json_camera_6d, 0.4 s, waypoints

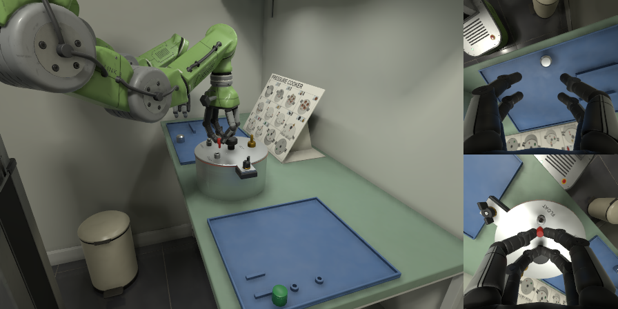R -27 -50 823, 0 91 41, -88 -19 44, 6, tips 17 -11 145, 18 10 145, -18 5 145, -18 -4 146. L -205 -180 1182, 1 91 41, 1 -41 91, 61, tips 19 38 146, 18 -39 147, -18 -39 146, -18 39 146. Base. Camera 465, -1 -91 -41
{"right": {"position": [-0.027, -0.050, 0.823], "rotation": [-0.481, 0.358, -0.800, -0.877, -0.193, 0.441], "gripper": 0.006, "thumb": [0.017, -0.011, 0.145], "index": [0.018, 0.010, 0.145], "middle": [-0.018, 0.005, 0.145], "ring": [-0.018, -0.004, 0.146]}, "left": {"position": [-0.205, -0.180, 1.182], "rotation": [-1.000, 0.000, 0.015, 0.013, -0.406, 0.914], "gripper": 0.061, "thumb": [0.019, 0.038, 0.146], "index": [0.018, -0.039, 0.147], "middle": [-0.018, -0.039, 0.146], "ring": [-0.018, 0.039, 0.146]}, "base": [0.000, 0.000, 0.000]}

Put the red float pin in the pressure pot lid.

{"right": {"position": [-0.028, -0.048, 0.821], "rotation": [-0.481, 0.358, -0.800, -0.877, -0.193, 0.441], "gripper": 0.000, "thumb": [0.018, 0.016, 0.129], "index": [0.019, -0.031, 0.116], "middle": [-0.018, -0.033, 0.115], "ring": [-0.018, 0.038, 0.112]}, "left": {"position": [-0.205, -0.180, 1.182], "rotation": [-1.000, -0.003, 0.021, 0.020, -0.409, 0.912], "gripper": 0.061, "thumb": [0.019, 0.039, 0.147], "index": [0.018, -0.039, 0.147], "middle": [-0.018, -0.039, 0.146], "ring": [-0.018, 0.039, 0.146]}, "base": [0.000, 0.001, 0.000]}
